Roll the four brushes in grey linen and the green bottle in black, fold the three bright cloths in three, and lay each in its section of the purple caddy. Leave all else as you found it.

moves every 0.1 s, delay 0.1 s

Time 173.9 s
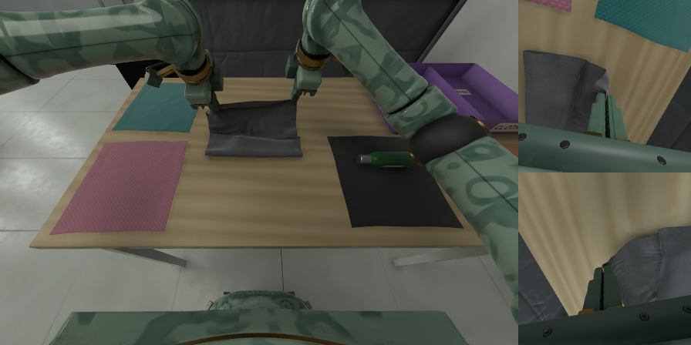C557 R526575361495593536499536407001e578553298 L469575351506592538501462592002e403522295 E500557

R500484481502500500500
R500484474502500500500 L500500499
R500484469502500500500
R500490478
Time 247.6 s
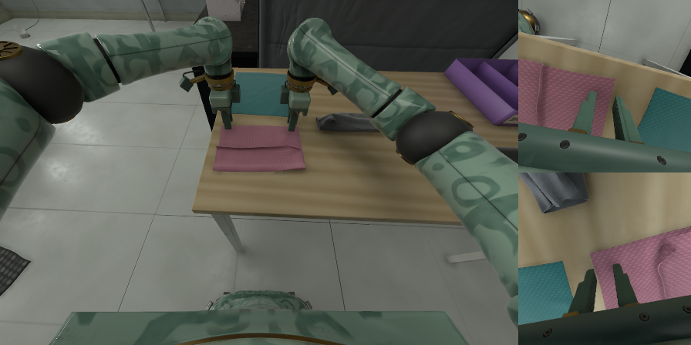C557 R526595353500600500497500400025e572553300 L476594355500600500503500600025e426530303 E500557

hold
R500499500
hold
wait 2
R499501502 L500502503
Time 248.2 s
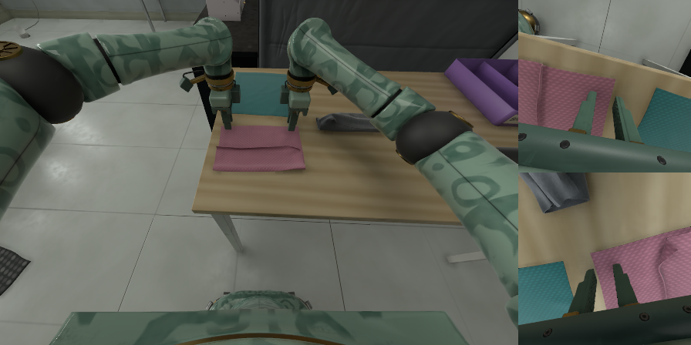C557 R526595353500600500497500400025e572553300 L476594355500600500503500600025e426531303 E500557

R500504504 L500504507
R500505502 L500504505
R500504500 L500503502
R500503499 L500503500
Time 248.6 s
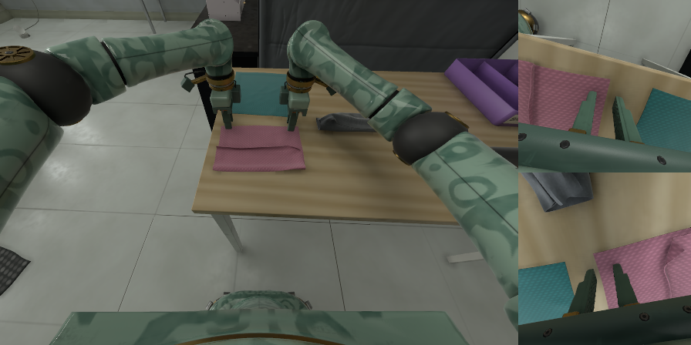C557 R526596355500600500497500400025e570553300 L476596357500600500503500600025e428532303 E500557

R500503499 L500504499
R500503500 L500504499
R500503500500500500497 L500503499500500500497
R499501498 L500502499
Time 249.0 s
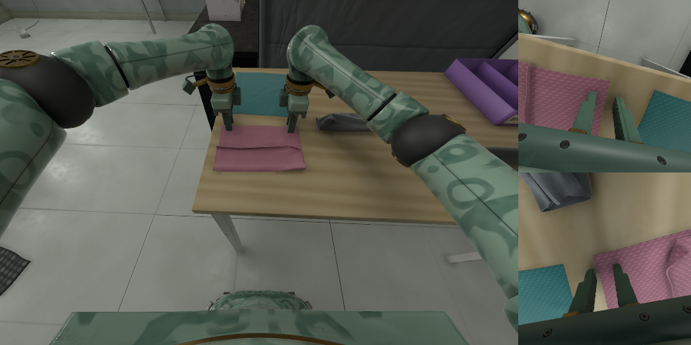C557 R526598355500600500497500400025e570554300 L476597357500600500503500600023e428533303 E500557

R500501498 L500502498500500500497
R500501498500500500496
R500501498500500500492 L500502498500500500497
R500501498 L500502497
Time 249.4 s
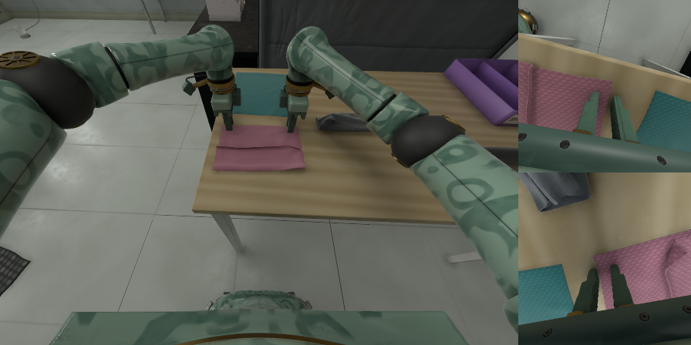C557 R525598354500600500497500400018e570554300 L476598357500600500503500600018e428533304 E500557

R500501498500500500497 L500502497500500500497
R500501497
R501501497500500500495 L500502498500500500494
R501501496500500500495 L500501496500500500494
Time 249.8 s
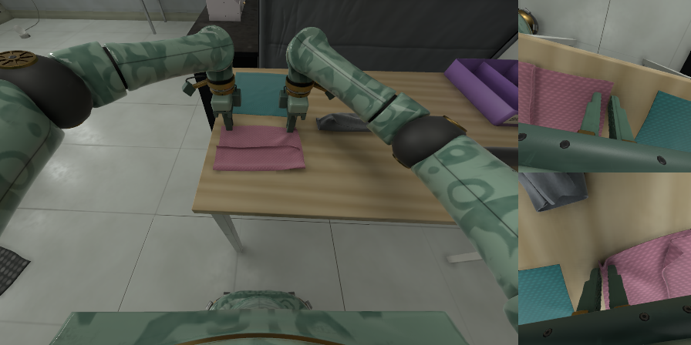C557 R525598354500600500497500400011e571555299 L476598356500600500503500600012e427533304 E500557

R501501496500500500495 L499502495500500500495
hold
hold
R500501499
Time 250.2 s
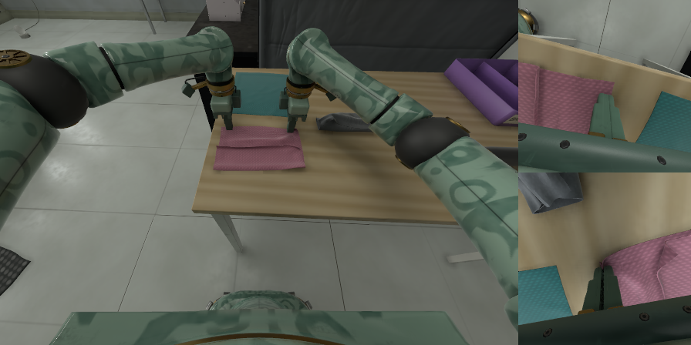C557 R525598352500600500497500400002e572555299 L476597355500600500503500600000e426533303 E500557

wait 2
L500498499
L500494500500500500515e501493500
L500494501
L500496502500500500518
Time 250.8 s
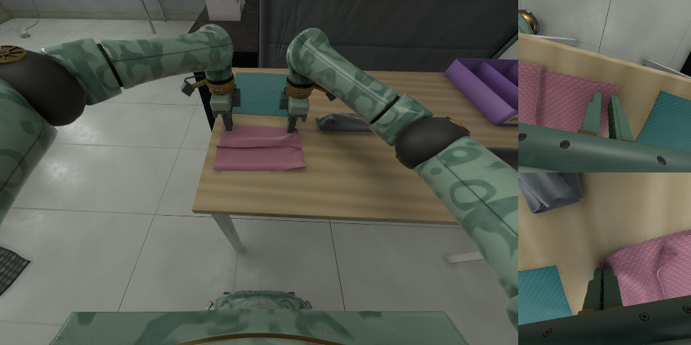C557 R525598352500600500497500400002e572555299 L476596355500600500503500600015e426532303 E500557

L500498502
hold
L500499501
hold
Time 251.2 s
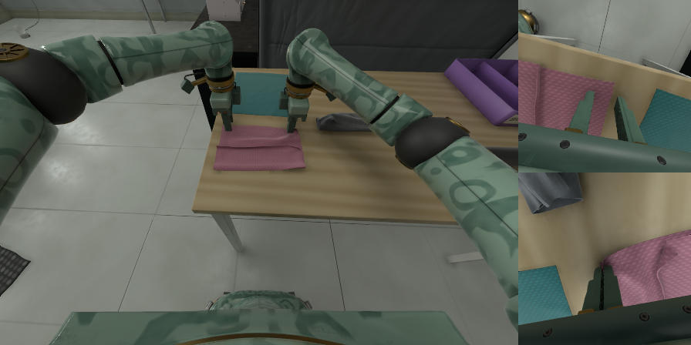C557 R525598352500600500497500400002e572555299 L476596356500600500503500600030e427531303 E500557

hold
L500499499
hold
L500501499
L500503499500500500497
L500504499
